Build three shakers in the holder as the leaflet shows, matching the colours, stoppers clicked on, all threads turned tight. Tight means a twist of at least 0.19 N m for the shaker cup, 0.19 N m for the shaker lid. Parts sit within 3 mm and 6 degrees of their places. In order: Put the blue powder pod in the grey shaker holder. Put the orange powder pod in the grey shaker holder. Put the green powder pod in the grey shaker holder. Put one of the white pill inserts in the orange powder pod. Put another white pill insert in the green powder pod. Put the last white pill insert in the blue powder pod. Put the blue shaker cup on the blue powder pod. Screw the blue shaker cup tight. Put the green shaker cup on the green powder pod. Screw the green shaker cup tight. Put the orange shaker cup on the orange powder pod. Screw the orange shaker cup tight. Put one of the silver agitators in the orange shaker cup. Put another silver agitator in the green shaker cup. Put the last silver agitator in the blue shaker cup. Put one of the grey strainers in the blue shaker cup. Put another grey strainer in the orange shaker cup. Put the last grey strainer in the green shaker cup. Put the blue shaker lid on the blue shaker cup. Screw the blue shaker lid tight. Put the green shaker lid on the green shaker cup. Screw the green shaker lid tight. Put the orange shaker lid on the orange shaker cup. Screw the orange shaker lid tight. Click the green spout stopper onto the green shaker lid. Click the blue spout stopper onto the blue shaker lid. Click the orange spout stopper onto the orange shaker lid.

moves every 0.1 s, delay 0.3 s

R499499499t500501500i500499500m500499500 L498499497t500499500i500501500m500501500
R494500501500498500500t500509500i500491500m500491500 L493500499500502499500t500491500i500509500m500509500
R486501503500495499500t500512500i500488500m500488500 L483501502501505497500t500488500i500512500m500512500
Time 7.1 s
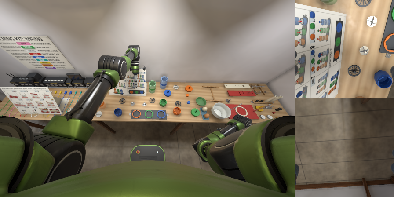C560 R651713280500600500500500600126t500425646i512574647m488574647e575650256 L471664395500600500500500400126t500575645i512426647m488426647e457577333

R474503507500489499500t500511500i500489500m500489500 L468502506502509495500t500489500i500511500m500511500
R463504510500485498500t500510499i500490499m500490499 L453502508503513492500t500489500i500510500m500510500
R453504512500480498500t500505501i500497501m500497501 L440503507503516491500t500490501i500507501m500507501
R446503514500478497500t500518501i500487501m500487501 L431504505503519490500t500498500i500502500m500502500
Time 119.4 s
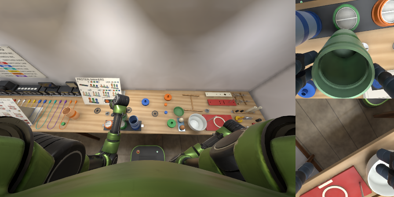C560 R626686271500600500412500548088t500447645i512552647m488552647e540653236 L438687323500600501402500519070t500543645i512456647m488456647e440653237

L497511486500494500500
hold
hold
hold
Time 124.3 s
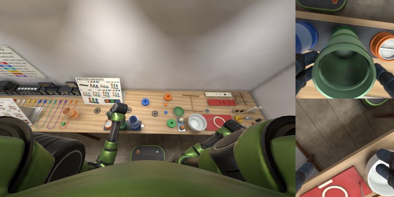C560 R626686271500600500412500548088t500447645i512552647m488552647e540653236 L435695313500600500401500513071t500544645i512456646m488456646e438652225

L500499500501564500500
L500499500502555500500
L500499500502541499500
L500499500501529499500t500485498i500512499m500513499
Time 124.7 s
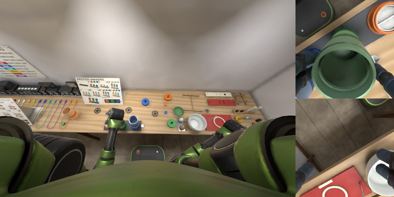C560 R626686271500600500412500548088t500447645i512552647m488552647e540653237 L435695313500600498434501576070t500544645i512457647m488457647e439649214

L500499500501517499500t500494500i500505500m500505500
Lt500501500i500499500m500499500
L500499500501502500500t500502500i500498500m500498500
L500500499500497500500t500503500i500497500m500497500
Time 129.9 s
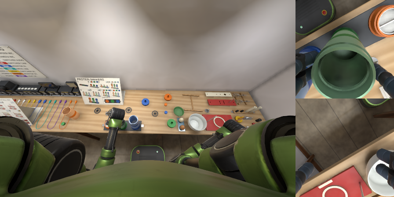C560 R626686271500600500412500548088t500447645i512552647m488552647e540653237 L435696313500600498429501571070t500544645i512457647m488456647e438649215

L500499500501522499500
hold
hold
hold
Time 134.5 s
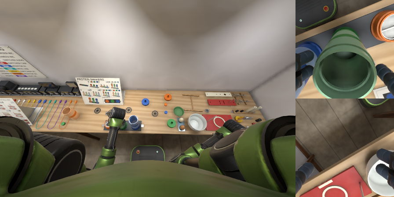C560 R626686271500600500412500548088t500447645i512552647m488552647e540653236 L435696313501600500404501528086t500552645i512449647m488449647e438651223

Lt500489500i500512500m500512500
L499499499499498500500t500496500i500502500m500502500
L499499499500511500500t500490500i500505500m500507500
L500500499500529500500t500483498i500510499m500512499
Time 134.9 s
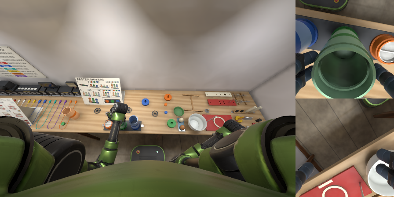C560 R626686271500600500412500548088t500447645i512552647m488552647e540653236 L435696312500600500400500491072t500545645i512456647m488456647e439653230

L500500499500544500500t500483498i500512499m500513499
L500500499500553500500t500482497i500514498m500515498
L500500499500556500500
L500499499501557500500
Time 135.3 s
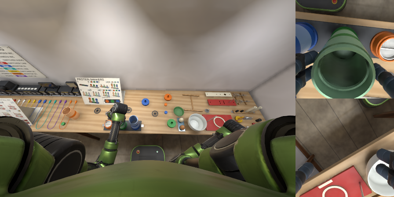C560 R626686271500600500412500548088t500447645i512552647m488552647e540653236 L435696313500600500401500513070t500543645i512456647m488455647e438652226

L500499500501553500500m500515499
L500499500501546500500
L500499500501536500500
L500499499501526500500
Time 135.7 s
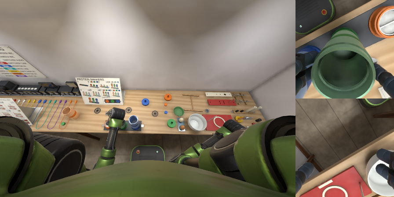C560 R626686271500600500412500548088t500447645i512552647m488552647e540653236 L435696313500600499425501566070t500543645i512457647m488456646e438650217

L500499499501517499500
hold
hold
hold
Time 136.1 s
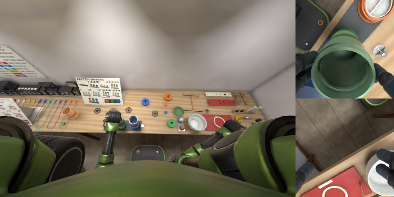C560 R626686271500600500412500548088t500447645i512552647m488552647e540653236 L435696313499600500450500586070t500543645i512456646m488456647e439648212

L501499500
hold
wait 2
Lt500487499i500510500m500511500
L501498499t500496500i500503500m500503500
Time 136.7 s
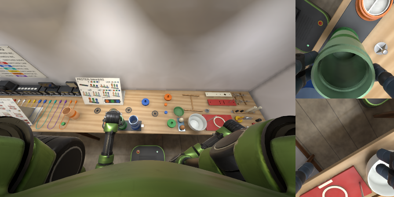C560 R626686271500600500412500548088t500447645i512552647m488552647e540653237 L435696313500600500452500588070t500543645i512456646m488456647e440648212

L501497499t500501500i500499500m500499500
L500495499t500502500i500498500m500498500
L500487499t500503500i500497500m500497500
L499478499t500505500i500496500m500496500
L494469500500500500500t500509500i500493500m500493500
L486466502500498500500t500507500i500495500m500496500
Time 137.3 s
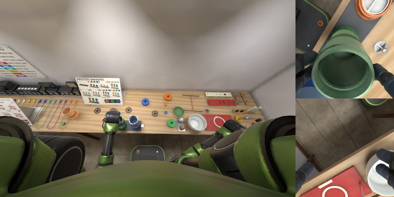C560 R626686271500600500412500548088t500447645i512552647m488552647e540653236 L435695313500600500453500588075t500546645i512454647m488453647e440648212

L468470504500494500500t500504500
L450477507500491500500t500503500i500496500m500497500
L435485510500488500500t500504500i500496500m500496500
L427492511500487501500i500496500
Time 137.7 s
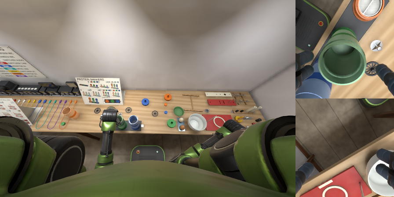C560 R626686272500600500412500548088t500447645i512552647m488552647e540653237 L432685314500600500452500588088t500553645i512448647m488448647e441649214

L424498511500486501500
L423502511500486501500
L423504510500486501500
L423506510500486501500
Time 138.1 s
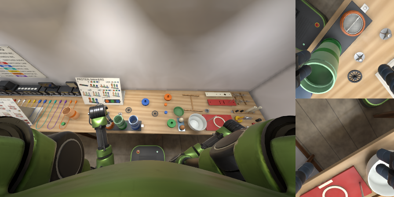C560 R626687271500600500412500548088t500447645i512552647m488552647e539653236 L411682317501600500441500580095t500557645i512445647m488445647e447652224

L423507510500486501500
L423508510500486501500
L423509511500486501500
L424510511500486501500
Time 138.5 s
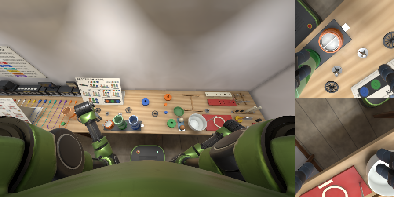C560 R626686271500600500412500548088t500447645i512552647m488552647e540653236 L388684320501600500429500571096t500557645i512444647m488445647e444653238

L424510511500486501500
L425510511500486501500
L425510511500486501500
L425510511500486501500
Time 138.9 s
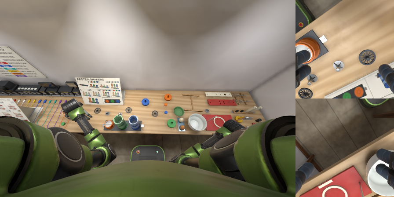C560 R626686271500600500412500548088t500447645i512552647m488552647e540653236 L361687324501600500418501558096t500557645i512444647m488445647e434653251

L424510511500486501500
L424509511500486501500
L425509511500486501500
L427509511500486501500
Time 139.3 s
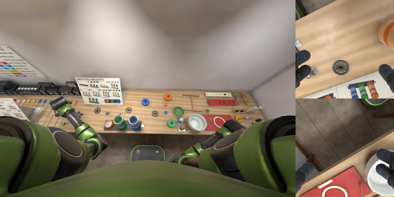C560 R626686271500600500412500548088t500447645i512552647m488552647e540653236 L341690327501600500412501547096t500557645i512444647m488445647e419649262

L436508509500488501500
L448506508500490501500
L467503505
L483501503
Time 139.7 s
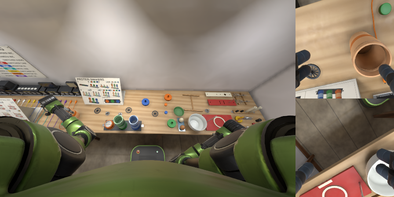C560 R626686271500600500412500548088t500447645i512552647m488552647e540653236 L316693331501600500405501532096t500557645i512444647m488445647e403640272

hold
hold
hold
hold
